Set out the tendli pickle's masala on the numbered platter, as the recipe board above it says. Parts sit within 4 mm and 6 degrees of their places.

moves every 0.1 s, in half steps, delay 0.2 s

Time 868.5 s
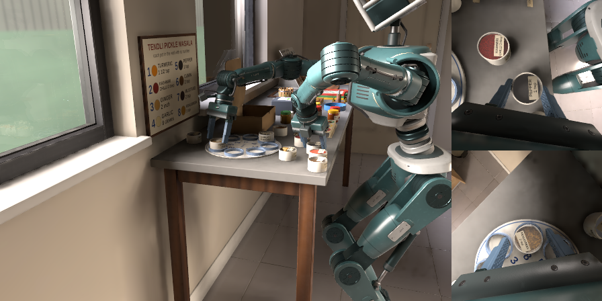C517 R489597593480597483435500576076e561537645 L575600581528587541582500443057e568521491

R567458542505514495500 L500474500500498500500e509484494
R579476548505516493500 L496448503500494500500e517472491
R585490551505516491500 L475432510500488500500e517470493
R587496553503516491500 L451430520500482500500e511472502
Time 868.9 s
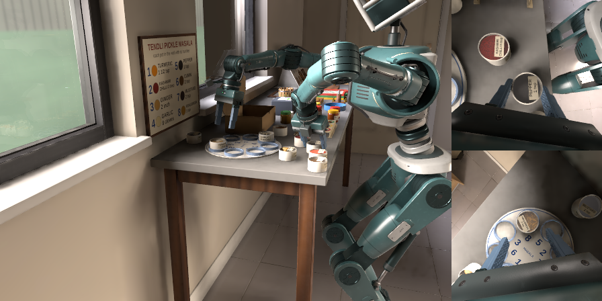C517 R497584598482598487442500581076e562528656 L575598581528587541583500444057e569520490

R585500553503514491500 L426444530500478500500e497480517
R583502553505514491500 L409464537500478500500e483486531
R582504556505516491500 L399480540500478500500e472496543
R580504560505516491500e537482565 L397490539500478500500e471500545
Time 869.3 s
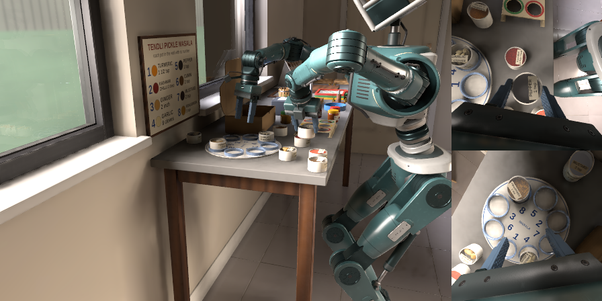C517 R513582607485598491450500587076e567523674 L568586583524587544588500452057e571514491

R577502565503514491500e543484566 L395494541502476500500e469504549
R572502568503514491500 L395498541502476502500
R566502572503516491500 L395500541500476502500
R561504577503516491500 L395502539500478502500
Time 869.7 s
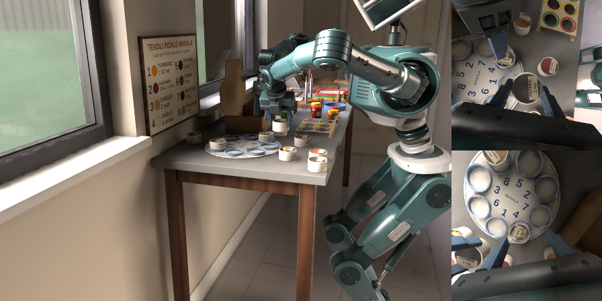C517 R532582621490599496461500592076e575519688 L543582593516586548595499469057e565514501

R555508578503514491500 L397500539500478502500
R548514571503514491500 L395502539500476502500
R535522551503516491500 L395502539500476502500e476518577
R521528531503514491500 L397504539500476502500
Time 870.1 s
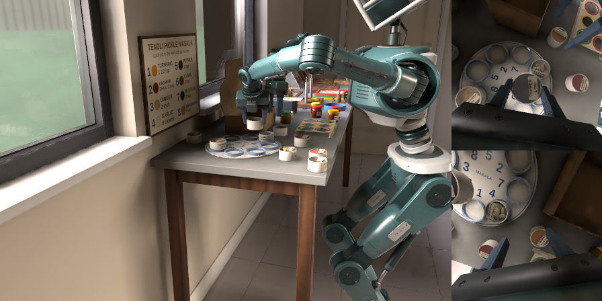C517 R545583637494600498472500596076e586520702 L521582601508586550599500485057e558518513

R510526515501510494500 L402508536500476502500
R503518506 L414512532500478500500
L435516523500478500500
L456520515498478502500
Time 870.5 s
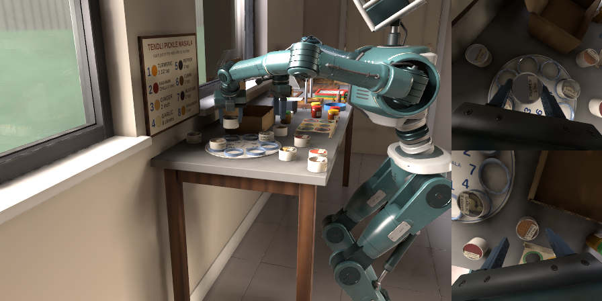C517 R551588645500600500481500598076e591523708 L499582609499586550600500503057e553523530

L477520506498484502500
L492516501
L498510498
hold
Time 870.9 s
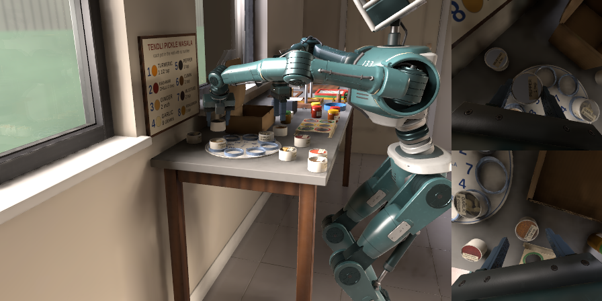C517 R551589645500600500482500598076e591524708 L489586613492587549599500517057e552528540

L500500500
hold
R500504500 L500502500
R500520500 L499516496
R500536500 L499532494
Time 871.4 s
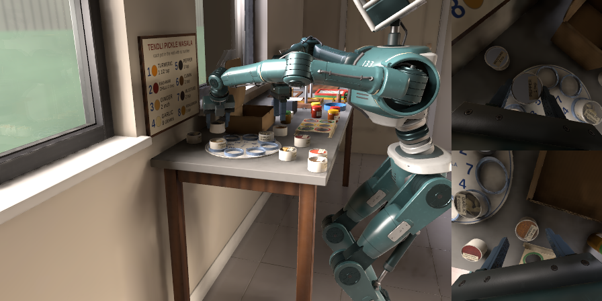C517 R551589645500600500482500598076e591524708 L489587612491587549598500517057e552529540

R500542500 L499538494500498500500
R500540498e491506493 L499534496
R500530500e493506495 L502526498
R500520500 L500518498
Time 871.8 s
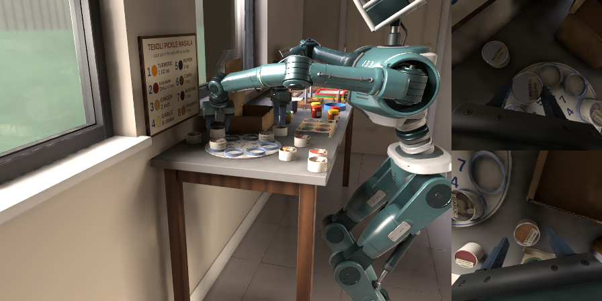C517 R551595645500600500482500598076e590526708 L489593612491587549598500518057e552532539

R500516500 L500512500
R500510500 L500508500
L500506500
R500502500
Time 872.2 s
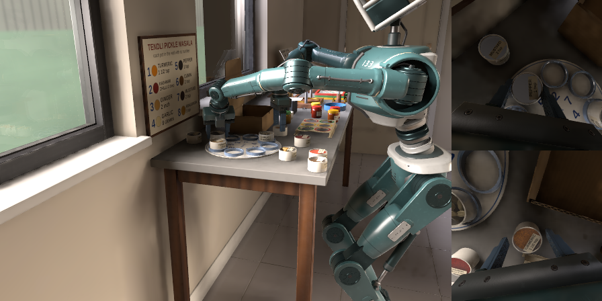C517 R551601645500600500482500598076e589528707 L489597611491587549598500518057e551534539

hold
hold
R500500500500500500478 L500498500500500500519
hold
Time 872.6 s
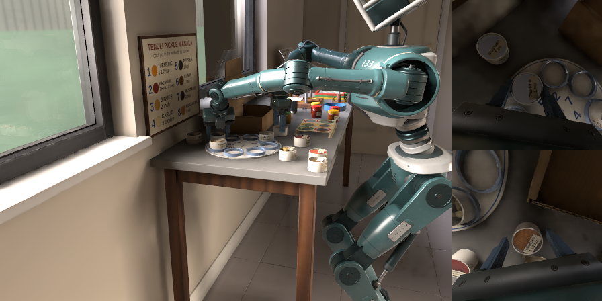C517 R551601645500600500482500598076e589528707 L489598611491587549598500518057e551535539

hold
hold
R500500500500500500494
hold
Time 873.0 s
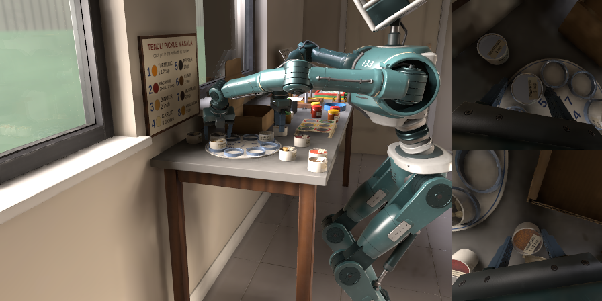C517 R551601645500600500482500598057e589528707 L489598611491587549598500518076e551534539

R500496500 L500496500
R500476500500498500500 L500474500500502500500
R500454500500496500500 L505450495500506500500
R499444494500492500500 L523438480498510500500
R497446484500488500500 L544438461494516499500
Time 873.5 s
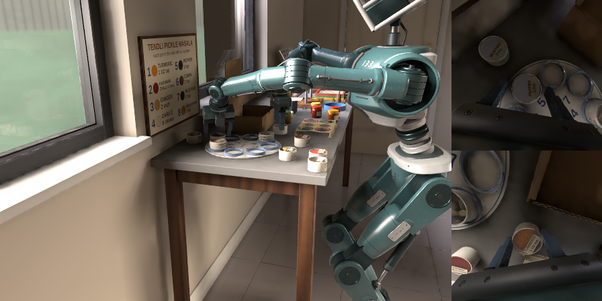C517 R551598645500600500481500598057e589527707 L489594611492587549599500517076e551533539

R492454473502486500500 L560454444494518499500e517440426
R488462463502488500500 L571472436494518499500
R486472454500488500500 L576488431494518499500
R486480450500486500500 L576494429494520499500
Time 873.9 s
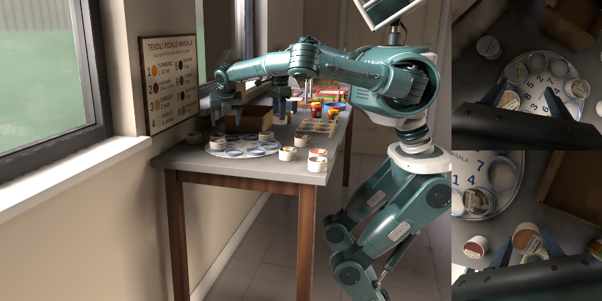C517 R549588641500600500472500596057e588523705 L499583602497588547600500506076e554523528

R486486448500486500500e469484460 L576498431494520499500
R484490448500488500500e469484456 L576500429494520499500
R484492448500488500500 L576502429492520499500
R483496446500486500500 L576502429492518499500
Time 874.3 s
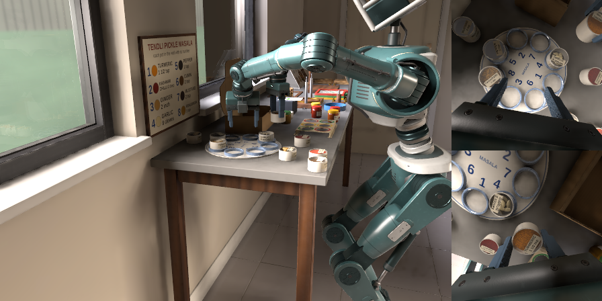C517 R546583630500600500463500593057e581519697 L515582588503590543600501492076e560516510

R483498446498486500500 L576502431494518501500e544488434
R483498446498486500500 L576502429494520501500e548490436
R485500446500488500500 L576502429494520501500
R485500446500488500500 L574502429494518499500
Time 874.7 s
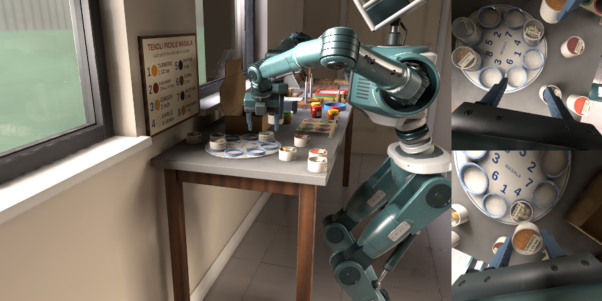C517 R543583618500600500454500589057e575518687 L532582573507592538598501479076e568513495

R483502446500486502500 L574502429492518499500
R484502448500486502500 L576502431492520501500e556532434
R484504448500486500500 L574504431494520501500
R484506448500486500500 L574506429494518501500
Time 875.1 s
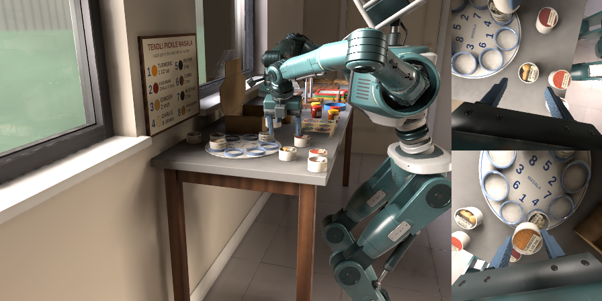C517 R540583608500600500447500585057e569519676 L546582560511594533594500467076e580514481

R486514454498488500500 L570510434494518501500e566548445
R490520465498488500500 L563514439492520503500e561550454
R493520481500492500500 L547520454492520503500
R497514494500496500500 L529524469494518501500
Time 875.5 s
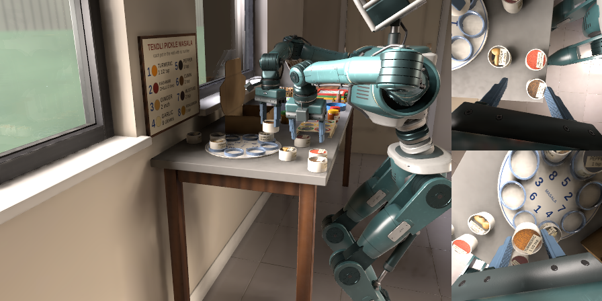C517 R536585596500600500438500578057e565521666 L563584544514595527588501453076e594523468

L514524484496512501500
R500502502 L505518495
L500508500
hold
